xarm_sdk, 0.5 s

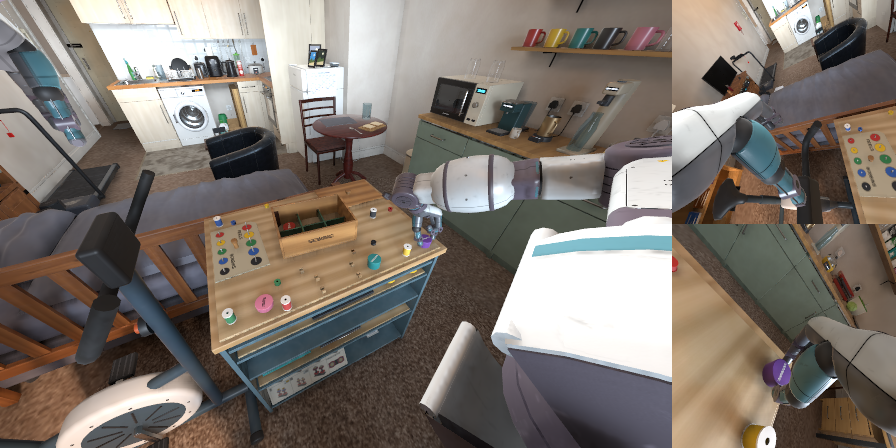R 345 -733 42, -29 9 -95, -29 -96 0, 26, tips 21 25 153, 22 89 155, 9 54 93. L 832 -41 491, 0 0 -100, -100 0 0, 119, tips 22 14 152, 30 -130 154, 6 -130 154. Camera 179 -62 620, 52 -56 -64, -73 -68 0
right.set_servo_cartesian([344.8, -733.3, 42.2, 179.9, 17.5, -17.1])
right.set_gripper_position(185)
right.move_thumb(21.3, 25.5, 153.1)
right.move_index(22.3, 89.4, 155.0)
right.move_middle(8.6, 54.1, 93.1)
left.set_servo_cartesian([831.6, -41.1, 491.3, -179.8, 0.0, -89.9])
left.set_gripper_position(850)
left.move_thumb(21.5, 13.5, 151.9)
left.move_index(29.9, -129.6, 153.6)
left.move_middle(5.8, -130.1, 154.5)

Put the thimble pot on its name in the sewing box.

right.set_servo_cartesian([346.1, -732.4, 56.3, 179.9, 17.4, -17.1])
right.set_gripper_position(64)
right.move_thumb(22.0, 37.4, 151.1)
right.move_index(23.4, 76.8, 152.4)
right.move_middle(8.7, 53.8, 86.5)
left.set_servo_cartesian([831.6, -41.1, 491.2, -179.8, 0.0, -89.9])
